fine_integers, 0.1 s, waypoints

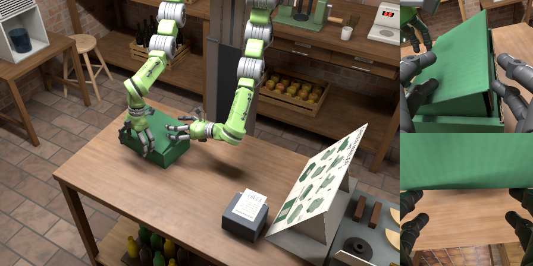R 656 -22 80, 17 -2 -98, 11 99 0, 99, tips 18 -58 147, 18 57 146, -18 58 147, -18 -57 147. L 524 74 122, 6 -96 -27, -97 0 -23, 69, tips 19 42 146, 18 -43 147, -18 -43 147, -18 40 146. Base. Camera 1394 730 1071, -63 -39 -67, -53 85 -1
65616,-2154,8036,1570,29625,-152,9891,1837,-5768,14662,1842,5723,14627,-1842,5806,14690,-1842,-5741,14673,52413,7379,12158,13199,-15817,12566,6911,1870,4243,14623,1842,-4268,14683,-1842,-4340,14657,-1842,3986,14617,0,0,0

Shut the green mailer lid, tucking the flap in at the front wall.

65555,-2119,7981,1503,29644,-117,10021,1867,-5772,14671,1842,5769,14668,-1842,5740,14675,-1842,-5731,14673,50882,6775,11847,14677,-14724,11113,6879,1870,4312,14627,1842,-4306,14707,-1842,-4147,14662,-1842,3349,14589,8,25,0
